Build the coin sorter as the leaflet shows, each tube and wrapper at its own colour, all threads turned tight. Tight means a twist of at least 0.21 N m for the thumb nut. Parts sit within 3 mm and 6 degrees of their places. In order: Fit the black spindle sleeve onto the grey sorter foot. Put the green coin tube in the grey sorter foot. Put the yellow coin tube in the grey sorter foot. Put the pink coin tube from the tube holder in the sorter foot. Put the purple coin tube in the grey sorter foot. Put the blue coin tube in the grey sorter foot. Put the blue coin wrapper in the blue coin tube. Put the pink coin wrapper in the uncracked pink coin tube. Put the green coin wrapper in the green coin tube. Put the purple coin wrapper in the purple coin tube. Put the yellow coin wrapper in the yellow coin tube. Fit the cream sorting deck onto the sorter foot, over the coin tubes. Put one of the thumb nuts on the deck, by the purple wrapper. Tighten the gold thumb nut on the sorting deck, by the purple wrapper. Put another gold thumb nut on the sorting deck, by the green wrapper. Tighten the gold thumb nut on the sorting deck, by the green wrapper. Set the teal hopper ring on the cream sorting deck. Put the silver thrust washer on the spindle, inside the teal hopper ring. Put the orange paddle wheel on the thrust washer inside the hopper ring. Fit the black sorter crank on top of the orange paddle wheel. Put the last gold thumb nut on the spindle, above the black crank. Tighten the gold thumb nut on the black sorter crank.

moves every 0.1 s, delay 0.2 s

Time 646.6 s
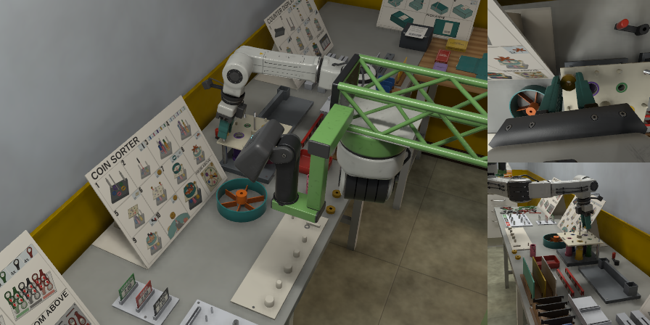C539 R479743590480598507533500594027e572689573

hold
hold
R500501500
R500503500
R500504500
R500504500
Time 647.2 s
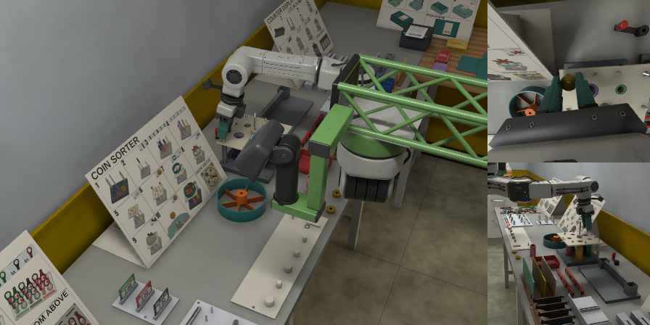C539 R479744590480598507534500594027e572689573

R500504500
R500504500
R500504500
R500504500
R500499500
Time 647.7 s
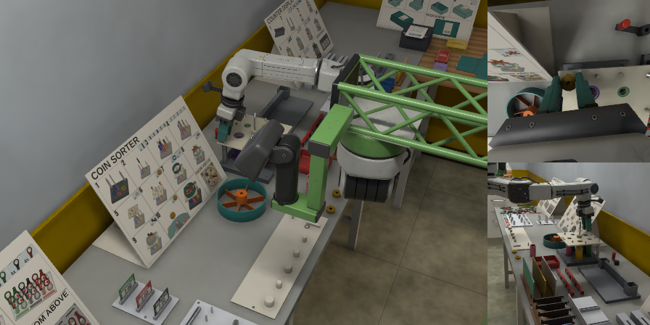C539 R479746590480598507534500594027e572690574

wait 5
R500500500500500500510
R500500500500500500507
hold
hold
R500499500500500500494
R500500500499500496500
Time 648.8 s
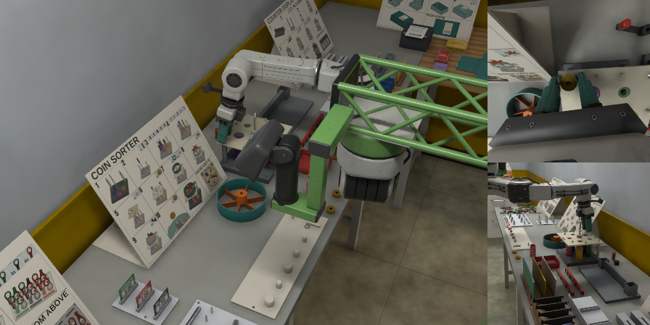C539 R479746590480598507534500594034e572691574

R500501500497500491506
R501501500495500487500
R501501500495500487500
R500500500497500491500
R500500500499500496500
